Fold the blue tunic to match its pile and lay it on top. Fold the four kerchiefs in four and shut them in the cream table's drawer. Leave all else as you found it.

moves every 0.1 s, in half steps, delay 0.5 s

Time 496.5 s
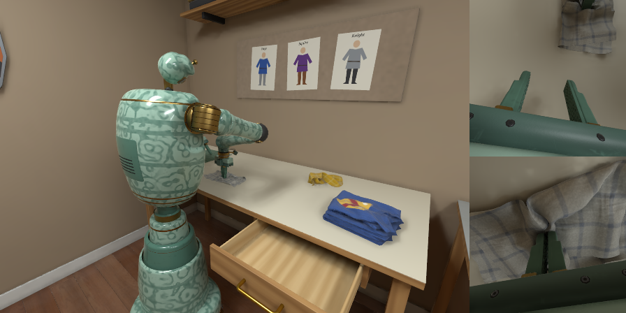C517 R481631566500600500576500435015e526554514 L452612614554576464430518431050e363587595

R500502500
R500504500
R500504500500500500511
hold
R500502500
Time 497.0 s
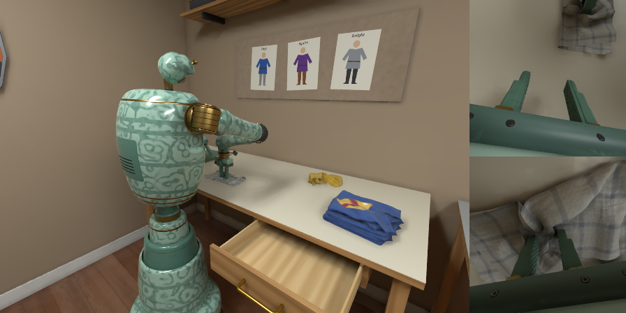C517 R481632566500600500576500435029e526554514 L452612614554576464430518431050e363587595

hold
R500502500500500500504
hold
hold
hold
R500504498
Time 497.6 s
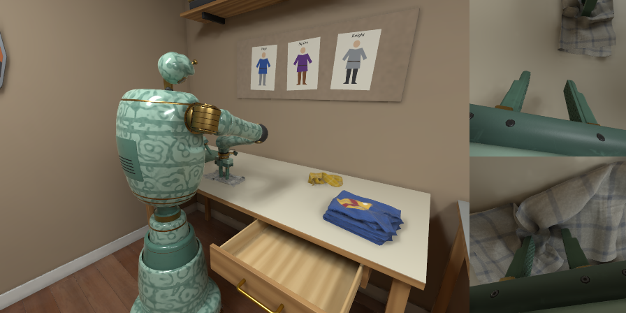C517 R481632566499600500576501435040e526554514 L452612614554576464430518431050e363587595

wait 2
R500490498498496500500 L505498495503500508500
R502472498498490498500 L510494489506498515497
R504452501500484498500 L514490486511496524500
R506442499500480500500 L519490482514494528500
R511448495498474500500 L519492482514494526500
R515462494498470500500 L517494482511496522500
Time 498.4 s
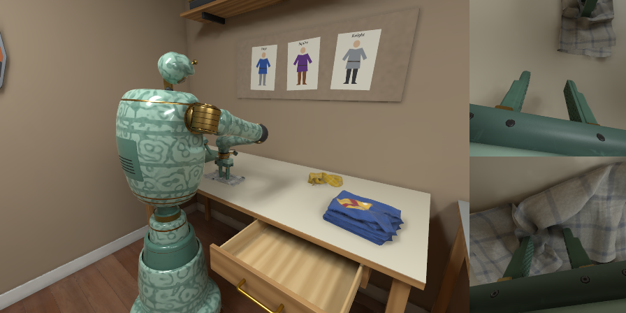C517 R481632566499600500576500436044e526554514 L452612614552578465429517431050e363586596

R519476495500468500500 L512496484508496515500
R521488491500466500500 L510498485507498511500
R523492491500464500500 L510500485507498511500
R523494491500464500500 L510500485507498511500
R523494491500464500500 L510500485505498509500
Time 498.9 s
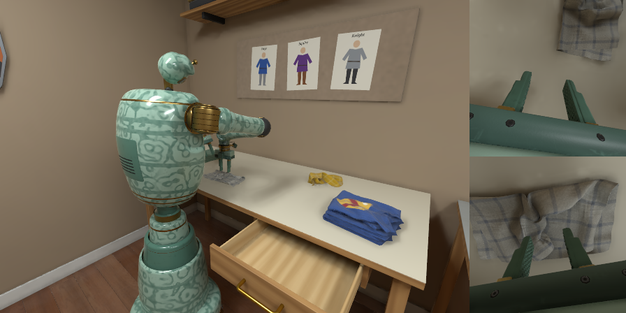C517 R483619565500600500588500453044e529546513 L457610610535591477430509429047e371581603

R524492489500464500500 L510500485505498509500
R522492489500464500500 L510500485507498509500
R523494491500466498500 L510502485507500509500
R523494491500466498500 L510500485505500511500
R523492491498464500500 L508500485505498511497
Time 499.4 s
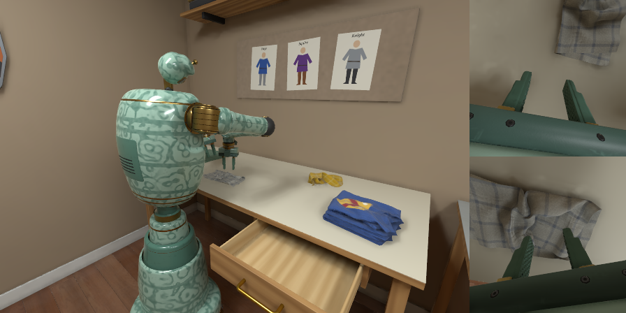C517 R489617563500600500598500482044e532545509 L459610606526595483431506428047e376579605

R521492491498464500500 L510500485507498509500
R522494489500464500500 L510500485507498509500
R522494489500464500500 L508500485505498511500
R523492491500464500500 L510500485505498511500e530496500
R523492491500464500500 L510500485505498509500
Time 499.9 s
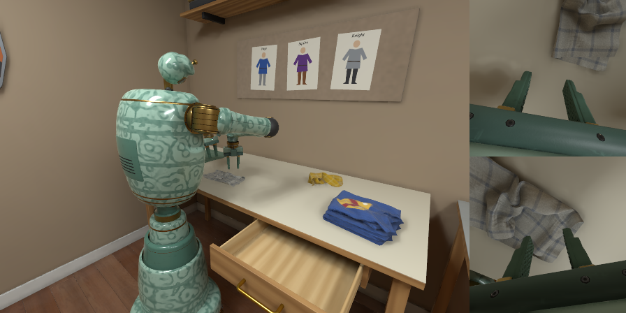C517 R496615560501600500598499520044e537545503 L463610602517598489432503427044e384577607

R523492491500464500500 L510500485507498509500
R523492491500464500500 L510500485507498509500
R523494491500466500500 L508500485505498509500
R517494492500472500500 L508498489505498507500
R511494493500480500500 L505498493503500506500
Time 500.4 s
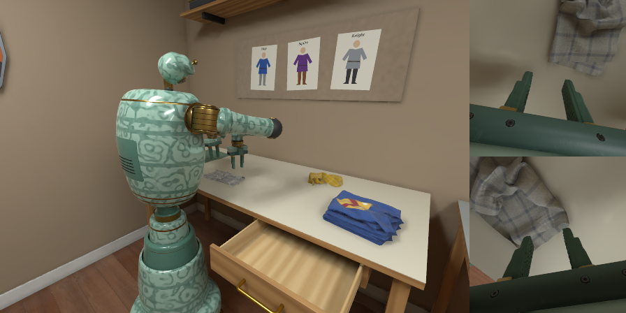C517 R503613558501600500585499553044e540546497 L465611598508600495433501426044e392575607

R505498497500490500500
L500500498
hold
R500498500
R498500498500500500507 L498500498502498500506
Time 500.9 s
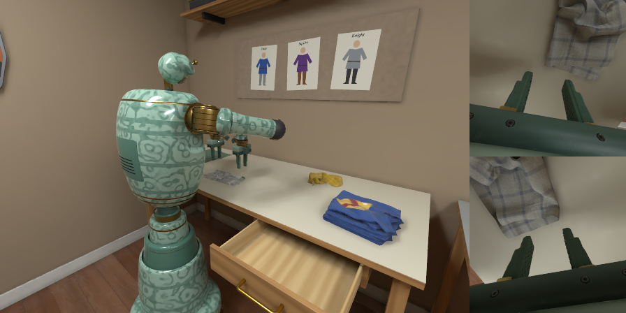C517 R508611556501600500567499574044e542546493 L468611595500600500434500425044e398572608

R490506497 L493506489502496500500
R478514495500500500512 L491514479500494500513
R467522493 L484524468500490500500
R459528490500502500512 L480530459500486500512
R457532490 L480534457500486498500
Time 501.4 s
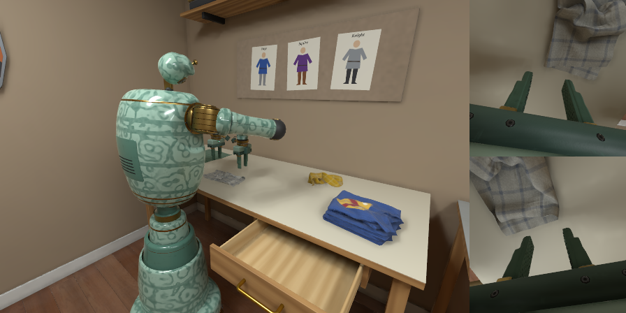C517 R508611556500600500566499575051e542546493 L468611595500600500434500425050e399572608

R459536490 L482538457500486500500e485532478
R471542494 L486544470500492500500e487536474
R482548496 L492550485e486534474
R492544499 L495544493e489528478
R496532499 L498532498
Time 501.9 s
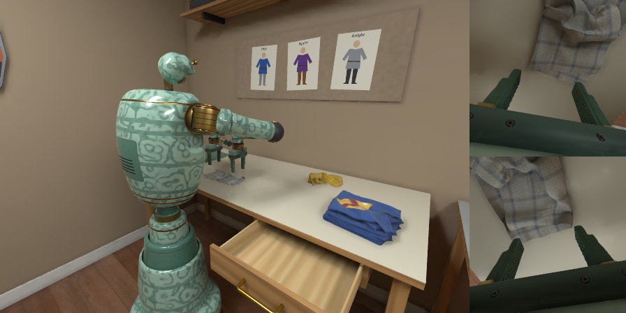C517 R500618554500600500566500575075e539550495 L464618586500600500442500419075e395576606

R498516500 L498518498500498500500
R500504500
hold
L500498500
hold
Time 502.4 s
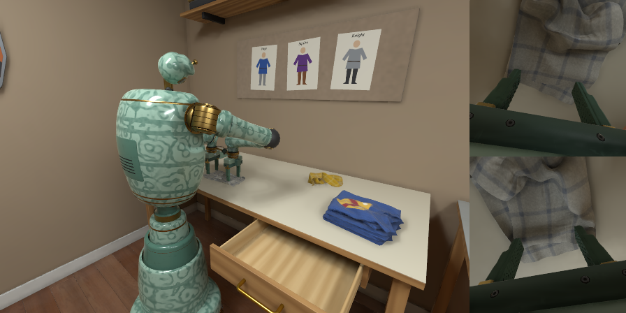C517 R495629553500600500566500575075e536557496 L462629581500600500445500416075e392583600

R498502500 L500502500
R498504500 L500504500
R500504498 L500504500
R500504498 L500504500
R500504500 L498504498
R498504500 L498504498
R498504500 L500504500
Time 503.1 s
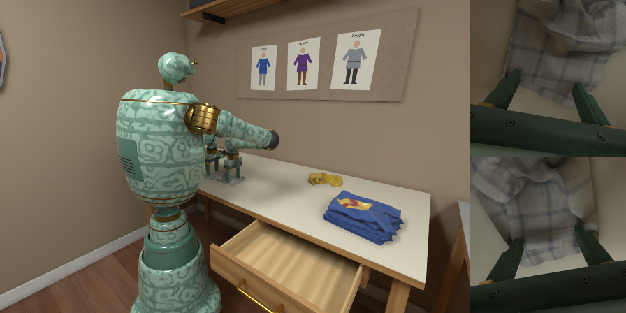C517 R495630553500600500566500575075e536558496 L462630581500600500446500416075e392585599

R500504500 L500504500
R500504500 L500504500
R500504500 L500504500
R502506498 L498504500500502500500
L498504502
